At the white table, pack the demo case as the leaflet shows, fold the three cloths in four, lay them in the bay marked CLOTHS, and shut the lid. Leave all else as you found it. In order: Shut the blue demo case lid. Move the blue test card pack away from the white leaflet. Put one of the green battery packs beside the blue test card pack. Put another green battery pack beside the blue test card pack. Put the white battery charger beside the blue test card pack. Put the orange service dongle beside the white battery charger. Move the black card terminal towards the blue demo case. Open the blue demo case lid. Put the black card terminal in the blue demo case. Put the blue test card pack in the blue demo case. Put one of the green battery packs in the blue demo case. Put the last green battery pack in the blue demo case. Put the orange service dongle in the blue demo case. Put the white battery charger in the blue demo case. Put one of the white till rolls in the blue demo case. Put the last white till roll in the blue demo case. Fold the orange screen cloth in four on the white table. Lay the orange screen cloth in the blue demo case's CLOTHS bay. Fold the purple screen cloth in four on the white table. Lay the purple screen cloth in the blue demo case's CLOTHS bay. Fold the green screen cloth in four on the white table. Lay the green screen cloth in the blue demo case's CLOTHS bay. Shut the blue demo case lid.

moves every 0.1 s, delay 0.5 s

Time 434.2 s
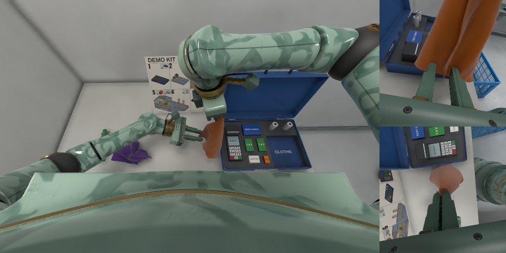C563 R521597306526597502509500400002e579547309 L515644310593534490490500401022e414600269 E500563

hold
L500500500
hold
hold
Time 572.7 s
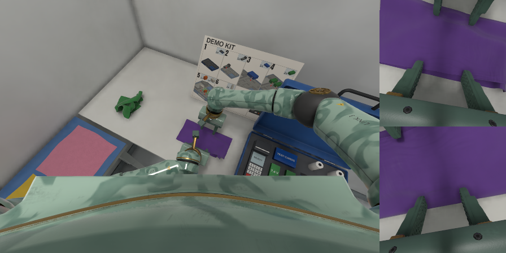C563 R523667327492598484412500547052e577575298 L513665305525582551590500456061e431610252 E500563

R501501500500501500493 L500502500500500501494
hold
hold
L499502501500500500497
hold
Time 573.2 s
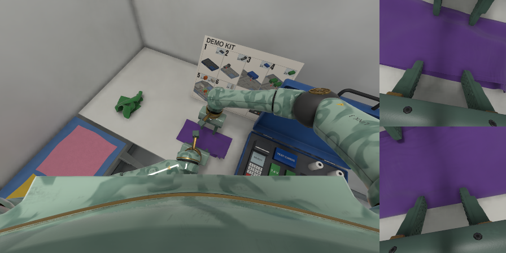C563 R523667327492598484412500547052e577575298 L513665306526582551590500456061e432610253 E500563

hold
hold
hold
hold
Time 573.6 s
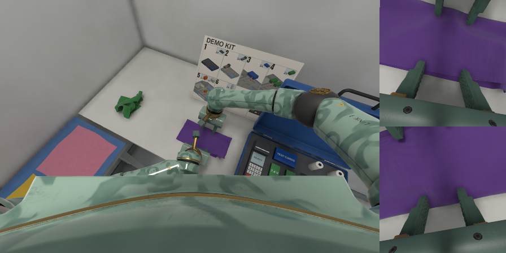C563 R523667327492598485412500547045e577575298 L514665305526582551590500456052e432610253 E500563

L499502501500500501503
hold
L499502500500500501497
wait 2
L499502501
hold
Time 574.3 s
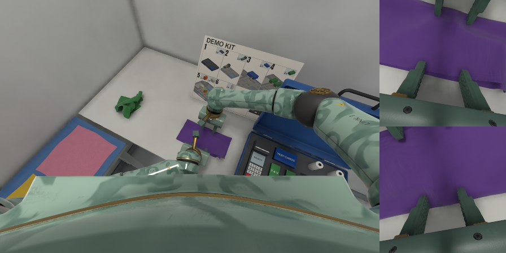C563 R523667327492598485412500547045e577575298 L513665306526582551590499456055e432610253 E500563

hold
L499502501500500501503
hold
L500502500500499500497
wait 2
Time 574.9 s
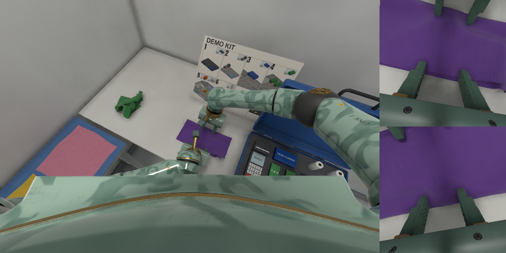C563 R523667327492598485412500547045e577575298 L513665305526582551590500456052e432610253 E500563

hold
hold
hold
L499502501500500501503
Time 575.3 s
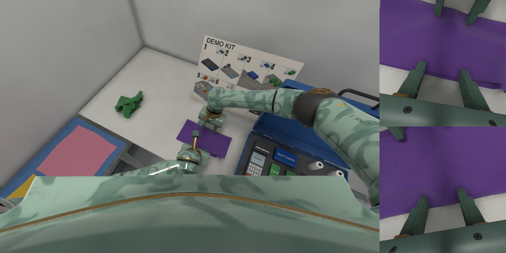C563 R523667327492598485412500547045e577575298 L513665305526582551590499456052e432610252 E500563

hold
hold
L500502500500500500497
hold
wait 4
